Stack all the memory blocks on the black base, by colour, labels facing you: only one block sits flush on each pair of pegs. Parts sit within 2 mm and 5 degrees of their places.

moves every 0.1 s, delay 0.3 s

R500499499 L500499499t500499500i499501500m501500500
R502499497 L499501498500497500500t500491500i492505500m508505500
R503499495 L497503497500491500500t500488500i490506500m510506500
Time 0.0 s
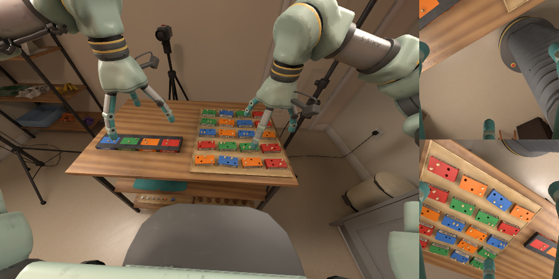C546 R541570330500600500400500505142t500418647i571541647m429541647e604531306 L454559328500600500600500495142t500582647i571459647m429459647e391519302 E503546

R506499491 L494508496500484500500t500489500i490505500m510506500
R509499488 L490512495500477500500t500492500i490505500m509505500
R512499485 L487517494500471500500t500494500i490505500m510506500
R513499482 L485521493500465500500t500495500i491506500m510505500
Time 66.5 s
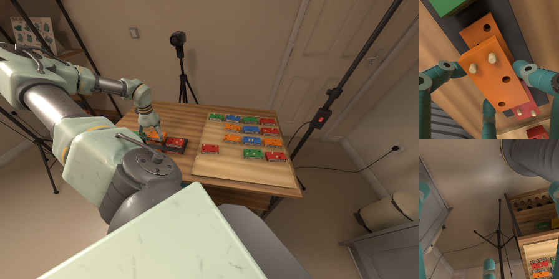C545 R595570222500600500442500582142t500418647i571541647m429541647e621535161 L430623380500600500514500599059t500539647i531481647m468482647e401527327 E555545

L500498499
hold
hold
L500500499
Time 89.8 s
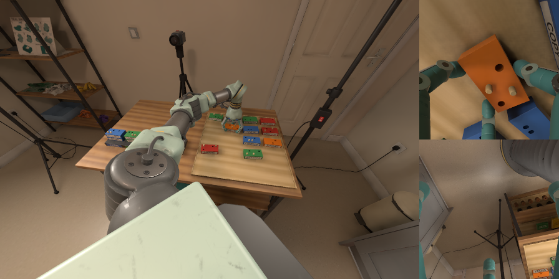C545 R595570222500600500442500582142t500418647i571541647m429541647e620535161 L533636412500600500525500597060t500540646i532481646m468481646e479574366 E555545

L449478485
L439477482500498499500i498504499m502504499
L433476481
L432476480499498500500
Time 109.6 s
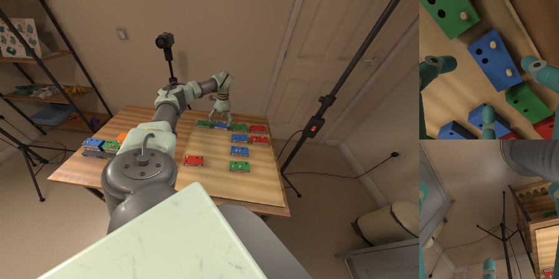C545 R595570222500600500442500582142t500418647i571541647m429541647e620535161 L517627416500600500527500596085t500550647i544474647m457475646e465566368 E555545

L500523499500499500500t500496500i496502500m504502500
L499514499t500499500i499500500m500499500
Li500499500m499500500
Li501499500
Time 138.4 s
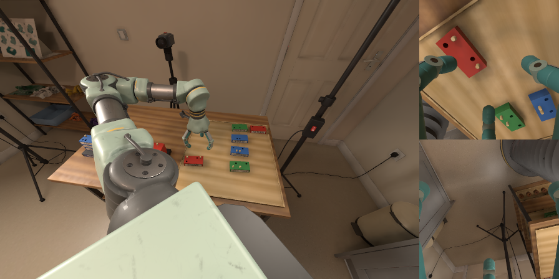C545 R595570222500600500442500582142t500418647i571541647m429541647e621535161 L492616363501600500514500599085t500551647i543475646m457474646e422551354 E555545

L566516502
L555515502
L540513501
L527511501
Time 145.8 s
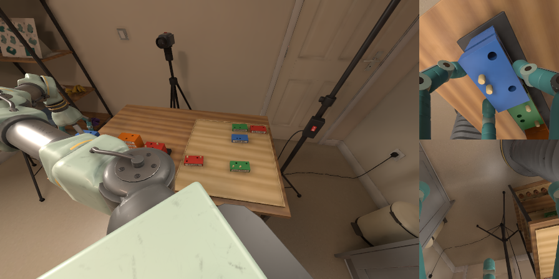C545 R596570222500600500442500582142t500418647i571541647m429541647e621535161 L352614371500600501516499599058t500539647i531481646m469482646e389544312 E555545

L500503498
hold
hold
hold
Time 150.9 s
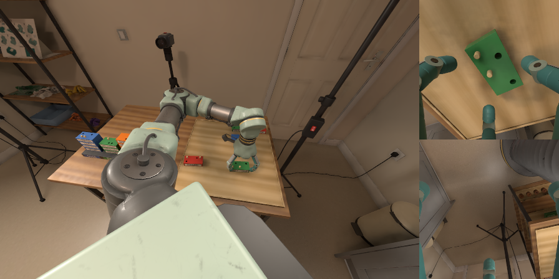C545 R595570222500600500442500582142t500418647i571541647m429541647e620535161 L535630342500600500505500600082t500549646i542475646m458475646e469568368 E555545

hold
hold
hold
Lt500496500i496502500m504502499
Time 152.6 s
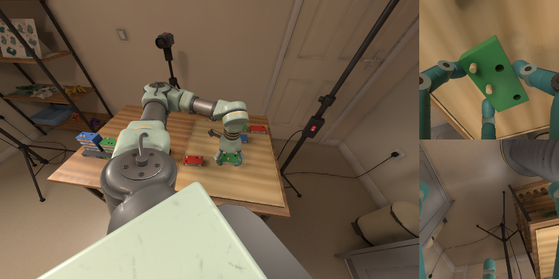C545 R595570222500600500442500582142t500418647i571541647m429541647e620535161 L517623345500600500505500600058t500539647i531481646m469481646e453563367 E555545

L428479511500501501500
L428480510
L427480510500502501500i499505499m501504499e438480440
L427481511
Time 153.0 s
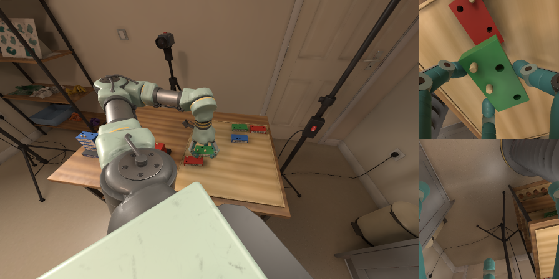C545 R595570222500600500442500582142t500418647i571541647m429541647e620535161 L492615349501600500507500600058t500540647i531482647m469481647e425553355 E555545

L427482511500502500500
L426483511
L426483510
L426483510501501501500e478480444
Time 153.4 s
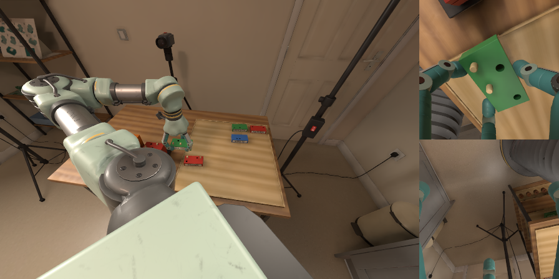C545 R595570222500600500442500582142t500418647i571541647m429541647e621535161 L466609353501600500509500600058t500540647i531482647m469481646e401545334 E555545

L427484511501502501500e484483451
L426486511e489485458
L426487511500502500500e493487466
L425489511e496488474
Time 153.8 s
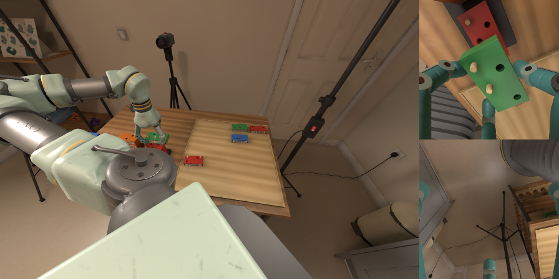C545 R595570222500600500442500582142t500418647i571541647m429541647e621535161 L440603358501600500510499599058t500540647i531482647m469481646e389537311 E555545

L425492511500502501500e498490482
L425495511e499494489
L426502511
L429511510501501501500
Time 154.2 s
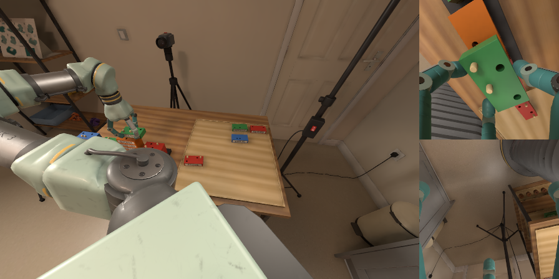C545 R595570222500600500442500582142t500418647i571541647m429541647e621535161 L413599362501600500512500599058t500540647i531482647m469481646e386532298 E555545

L443522508
L460530505
L478531503500501501500
L490526501
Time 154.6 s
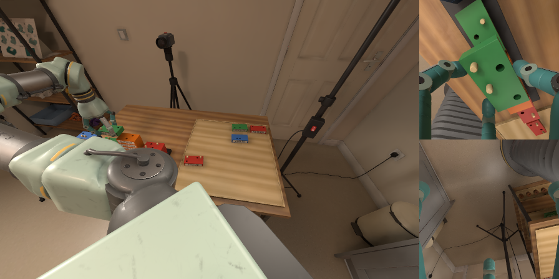C545 R596570222500600500442500582142t500418647i571541647m429541647e621535161 L387601366501600500514500599058t500540647i531482647m469481646e386532296 E555545

L497515500
hold
hold
hold
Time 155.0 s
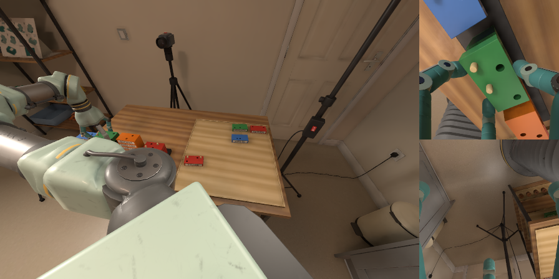C545 R596570222500600500442500582142t500418647i571541647m429541647e621535161 L379612367500600500514500599058t500540647i531482647m469481646e385538298 E555545

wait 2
L500500498500500499500
L500502497
L500504497
L500505498
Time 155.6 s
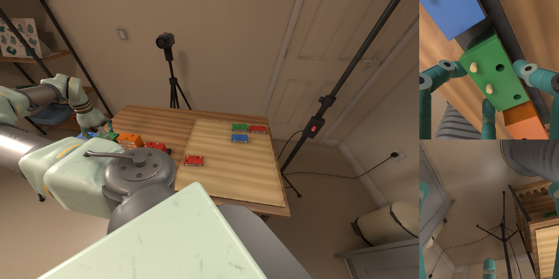C545 R596570222500600500442500582142t500418647i571541647m429541647e621535161 L379613368500600500514500599058t500540647i531482647m469481646e385539299 E555545

L500505499
L500505499e499508499
L500504499
hold
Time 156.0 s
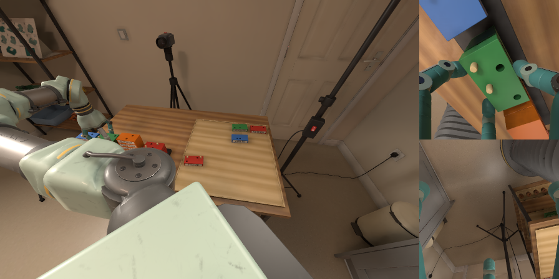C545 R596570222500600500442500582142t500418647i571541647m429541647e621535161 L379615367501600500514500599058t500540647i531482647m469482646e385540299 E555545

hold
hold
hold
hold
L499500498t500497500i499502500m500502500
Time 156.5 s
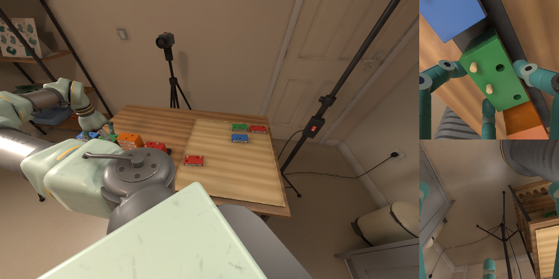C545 R596570222500600500442500582142t500418647i571541647m429541647e621535161 L379616367501600500514500599058t500540647i531482646m469482646e385542299 E555545

Lt500501500i500501500m500501500
Lt500501500i501499500m499499500
L500497499t500502500i503498500m497498500
L502486499t500503500i504498500m496498500
L506473498t500507500i509495500m492496500
L518461496t500508499i511494500m489494500
L532457493501499500500
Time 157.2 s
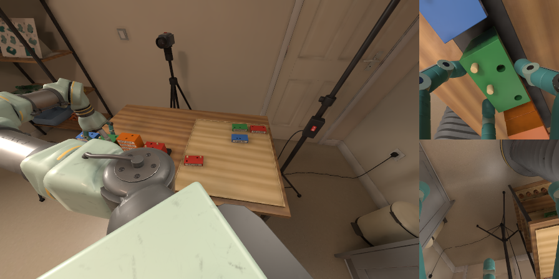C545 R596570222500600500442500582142t500418647i571541647m429541647e621535161 L379616367501600500514500599063t500542647i533481647m468480646e385542299 E555545

L551462490t500503500e502479490
L566473487500498499500m498499500e501489494
L575488486499498499500
L578500486499497499500
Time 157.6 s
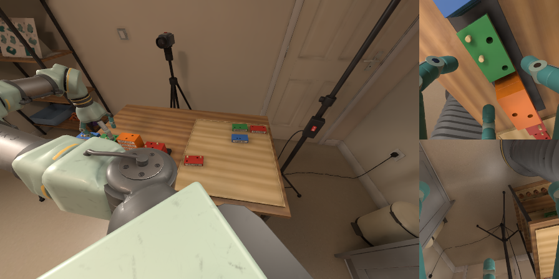C545 R596570222500600500442500582142t500418647i571541647m429541647e621535161 L387603366500600501514499599084t500551646i543475647m457475646e386534297 E555545

L578510486
L578515486500498499500e504516528
L576521486500498499500e506522536
L576524486500497499500e511524545
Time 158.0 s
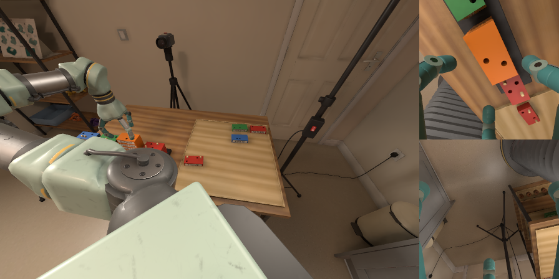C545 R596570222500600500442500582142t500418647i571541647m429541647e621535162 L413600362500600500511500599086t500551647i544475647m456474646e386532296 E555545

L574527487e516525552
L574530487500498500500e525525561
L572532487500498500500e533525565
L570534487500498500500e539523566
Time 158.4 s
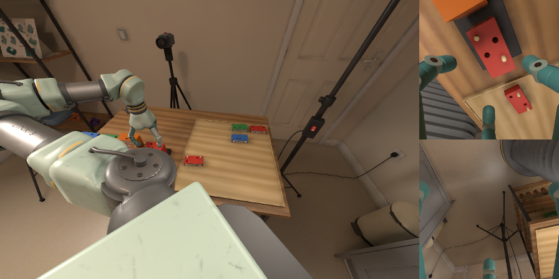C545 R595570222500600500442500582142t500418647i571541647m429541647e621535161 L441608357500600500509500600086t500551647i544475647m456474646e388538308 E555545

L562531489500498499500e543521559
L552527490500498499500
L538522492
L526516494
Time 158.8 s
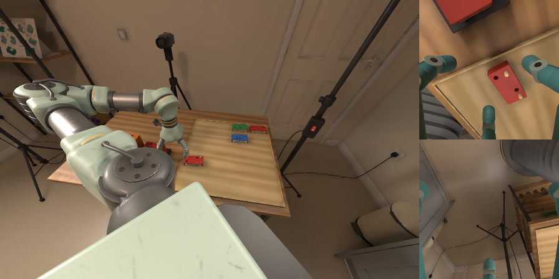C545 R595570222500600500442500582142t500418647i571541647m429541647e621535161 L466620353499600500506500600086t500551647i544475647m456474646e398547330 E555545

L513509496
L505503498
hold
hold
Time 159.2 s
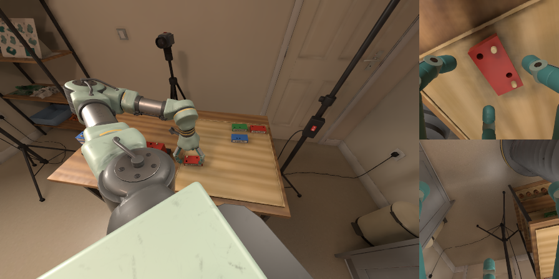C545 R595570222500600500442500582142t500418647i571541647m429541647e620535161 L480628350500600500505500600086t500551647i544475647m456474646e411551345 E555545

L500509499500499500500t500496500i497502500m503502500
L500518499t500497500i496502500m504503500
L500523499t500495500i493504500m506504500
L500519499t500498500i498501500m502501500
L500511499m499500500
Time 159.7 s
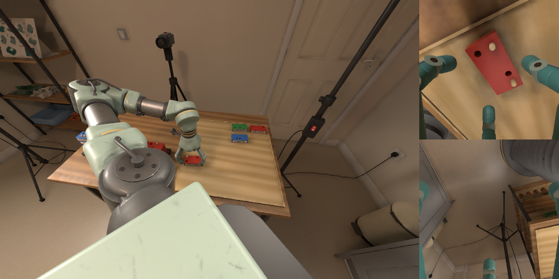C545 R595570222500600500442500582142t500418647i571541647m429541647e621535161 L480629350500600500505500600085t500551647i544475647m457475646e412552346 E555545

Li502499500
hold
hold
L499499499t500491500i492504500m508504500
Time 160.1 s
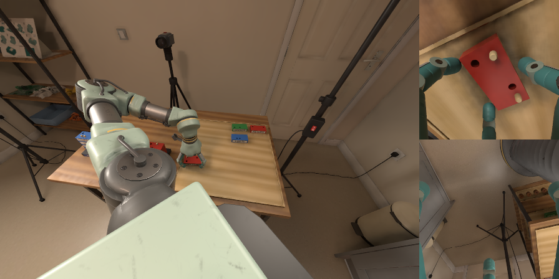C545 R595570222500600500442500582142t500418647i571541647m429541647e620535161 L481636350500600500504500600076t500547647i539477647m461477646e414553348 E555545

L500500499t500488500i490506500m510506500
Lt500492500i493504500m507504500
L499497499t500499499i498502499m502501499
L496491500t500498498i499502499m501502499
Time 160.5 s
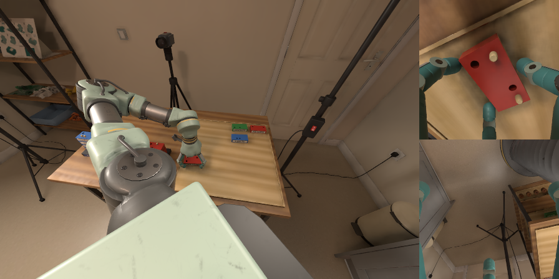C545 R595570222500600500442500582142t500418647i571541647m429541647e620535161 L481637350500600500504500600069t500542647i537479647m463479647e415553348 E555545

L493483500t500493498i495504499m505504499
L488473501500501500500
L481464502
L471455504500502500500i498504499m502504499e470490469
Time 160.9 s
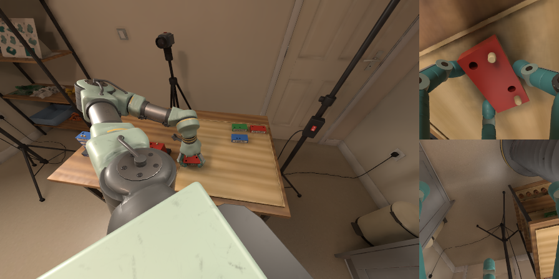C545 R595570222500600500442500582142t500418647i571541647m429541647e620535161 L480635350500600500504500600061t500540646i533480646m467480646e414552348 E555545

L461450506500502500500i499504499m501505499e465488460
L452452508500503500500i497503499m503503499e463486453
L445459509500504500500e465484449
L439472510500504500500
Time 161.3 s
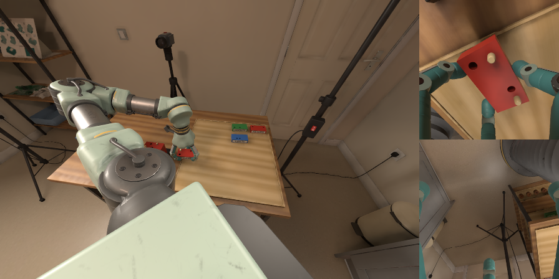C545 R595570222500600500442500582142t500418647i571541647m429541647e620535161 L472623352500600500506500600058t500539646i530481646m470481646e406549341 E555545

L436483511500504500500
L441496510500504501500
L449504508500504501500
L463509506
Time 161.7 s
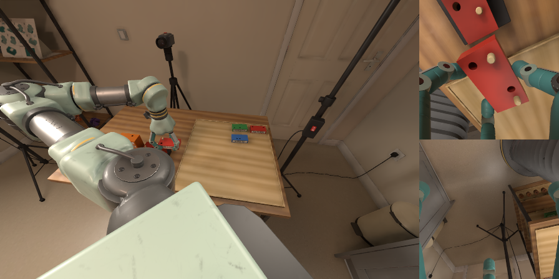C545 R595570222500600500442500582142t500418647i571541647m429541647e621535161 L453610356501600500510500600057t500539646i530480646m470480646e393544322 E555545

L474509504
L487506502501501500500
L494502500
hold
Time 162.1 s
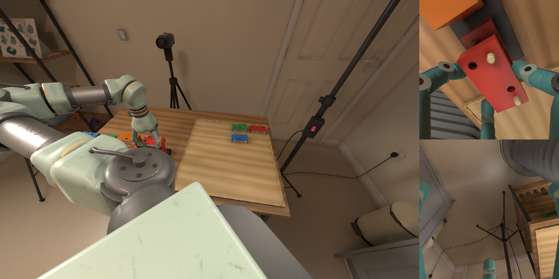C545 R595570222500600500442500582142t500418647i571541647m429541647e621535161 L436612359500600500514500599057t500539646i530480646m470480646e388540309 E555545

hold
hold
hold
hold
L501498498
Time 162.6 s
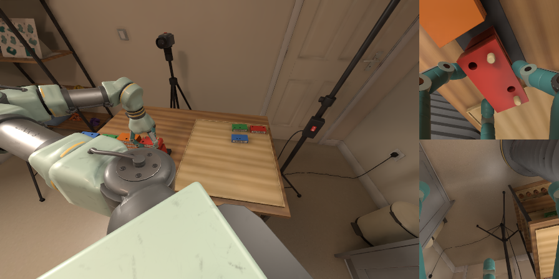C545 R595570222500600500442500582142t500418647i571541647m429541647e621535161 L434613359500600500515500599057t500539646i530480646m470480646e387540308 E555545

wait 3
L499499499
L500501500499500500500
L500504500
L500505500
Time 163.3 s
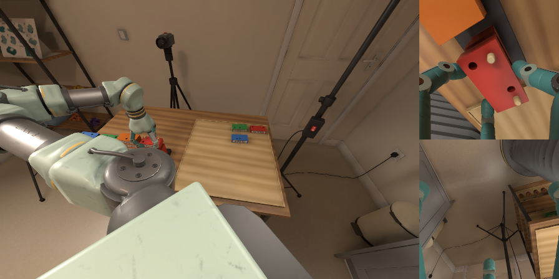C545 R595570222500600500442500582142t500418647i571541647m429541647e621535161 L434613359500600500515500599057t500539646i530480646m470480646e387540308 E555545

L499506499e501506503
L499505499e501506503
L499505498500500500500e500504501
L499504498e500503501
